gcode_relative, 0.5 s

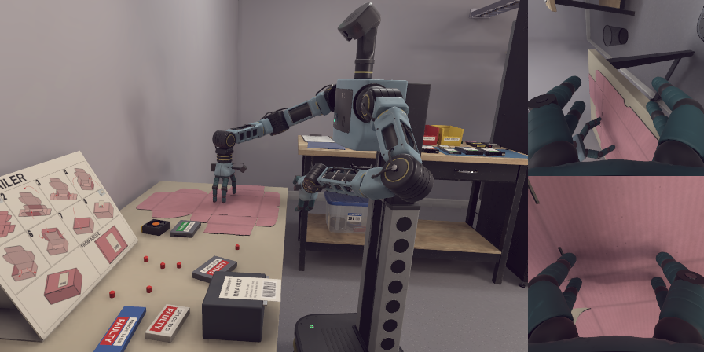R 530 -111 28, -1 -2 -100, 34 94 -2, 97, tips 19 -56 132, 19 57 132, -19 57 132, -19 -56 132. L 249 20 68, 5 -85 -53, -4 53 -85, 86, tips 19 52 132, 19 -51 132, -19 -51 132, -19 51 132. Base. Camera 497 1247 464, -9 -96 -25, -100 8 3

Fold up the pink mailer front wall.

T1 G91 G1 X-9.8 Y1.3 Z-12.7 A0.0 B0.0 C0.0 S100.0
T1 M100 (thumb) 0.0 -5.8 -1.0
T1 M100 (index) 0.0 10.1 -3.4
T1 M100 (middle) 0.0 10.0 -3.2
T1 M100 (ring) 0.0 -10.1 -1.5
T2 G91 G1 X-8.6 Y-14.7 Z-9.2 A-0.2 B-0.4 C5.7 S58.8
T2 M100 (thumb) 0.0 -19.6 -1.4
T2 M100 (index) 0.0 18.0 -1.8
T2 M100 (middle) 0.0 18.0 -1.7
T2 M100 (ring) 0.0 -18.0 -1.8
